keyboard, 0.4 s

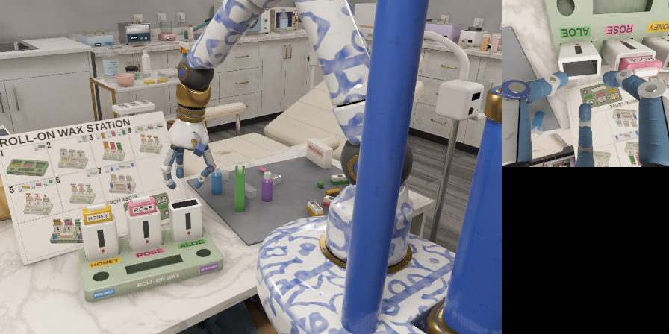R -148 439 945, -15 99 3, -98 -15 15, 50, tips 0 -32 146, 28 17 146, -29 17 147. Base. Camera 622, 0 39 92, 100 -1 0

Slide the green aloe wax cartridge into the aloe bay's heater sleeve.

> d36 w18 k1 e16 l2
